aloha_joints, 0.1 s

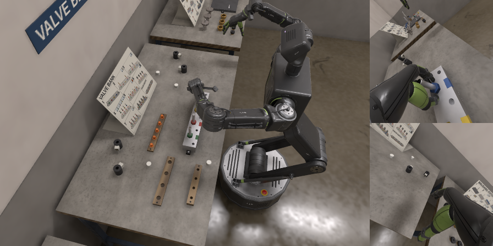R joints 107 105 -77 118 -89 82 -167, 335 -472 218, -1 0 -100, 100 0 -1, 96, tips 15 -12 123, 23 106 124, 6 106 125, -10 40 66, -21 39 60. L joints 101 26 -110 95 116 -41 -30, 455 -17 67, 1 1 -100, -7 100 1, 37, tips 14 -21 124, 24 -73 125, 6 -73 125, -9 -39 65, -21 -39 59. Torso joints 351. Base. Camera 281 1034 1212, 15 -59 -80, -97 -24 -1
[1.762, 0.448, -1.912, 1.659, 2.029, -0.712, -0.518, 0.38, 0.014, -0.021, 0.124, 0.024, -0.073, 0.125, 0.006, -0.073, 0.125, -0.009, -0.039, 0.065, -0.021, -0.039, 0.059, 1.860, 1.835, -1.337, 2.055, -1.545, 1.438, -2.916, 1.00, 0.015, -0.012, 0.123, 0.023, 0.106, 0.124, 0.006, 0.106, 0.125, -0.010, 0.040, 0.066, -0.021, 0.039, 0.060, 0.351, 0.000, 0.000, 0.000]

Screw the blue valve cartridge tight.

[1.895, 0.426, -2.074, 1.769, 1.849, -0.525, -0.076, 0.38, 0.014, -0.021, 0.124, 0.023, -0.073, 0.125, 0.006, -0.073, 0.125, -0.010, -0.040, 0.066, -0.021, -0.039, 0.059, 1.860, 1.835, -1.337, 2.055, -1.545, 1.439, -2.915, 1.00, 0.015, -0.012, 0.123, 0.023, 0.106, 0.124, 0.005, 0.106, 0.125, -0.010, 0.040, 0.066, -0.021, 0.039, 0.060, 0.351, 0.000, 0.000, 0.000]
